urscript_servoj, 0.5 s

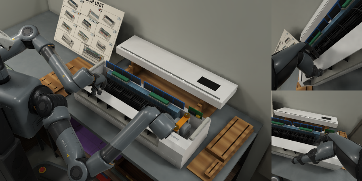R joints -42 48 82 108 100 -99 7, 200 -623 197, 12 46 -88, 92 -38 -8, 68, tips 67 -6 114, 28 99 125, 6 57 99, -13 50 91. L joints 113 -2 -82 97 70 -99 108, 355 -257 141, 10 23 -97, -99 16 -6, 27, tips 16 -15 123, 26 -72 125, 6 -45 65, -13 -42 57. Torso joints 554. Base. Camera -554 -849 1165, 66 28 -69, 39 -92 0
servoj([-0.7331, 0.8357, 1.4313, 1.8788, 1.7506, -1.7322, 0.1306]) # right
rq_move(75) # right
set_thumb([0.067, -0.006, 0.114]) # right
set_index([0.028, 0.099, 0.125]) # right
set_middle([0.006, 0.057, 0.099]) # right
set_ring([-0.013, 0.050, 0.091]) # right
servoj([1.9791, -0.0322, -1.4282, 1.6980, 1.2254, -1.7250, 1.8855]) # left
rq_move(183) # left
set_thumb([0.016, -0.015, 0.123]) # left
set_index([0.026, -0.072, 0.125]) # left
set_middle([0.006, -0.045, 0.065]) # left
set_ring([-0.013, -0.042, 0.057]) # left
set_torso([0.554])
set_base([0.000, 0.000, 0.0000])

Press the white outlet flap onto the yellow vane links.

servoj([-0.7291, 0.8418, 1.4283, 1.8762, 1.7492, -1.7300, 0.1227]) # right
rq_move(53) # right
set_thumb([0.099, 0.002, 0.092]) # right
set_index([0.029, 0.106, 0.123]) # right
set_middle([0.006, 0.083, 0.112]) # right
set_ring([-0.015, 0.073, 0.106]) # right
servoj([1.9761, -0.0331, -1.4327, 1.7003, 1.2253, -1.7234, 1.8878]) # left
rq_move(233) # left
set_thumb([0.017, -0.025, 0.122]) # left
set_index([0.025, -0.064, 0.123]) # left
set_base([0.000, 0.000, 0.0004])
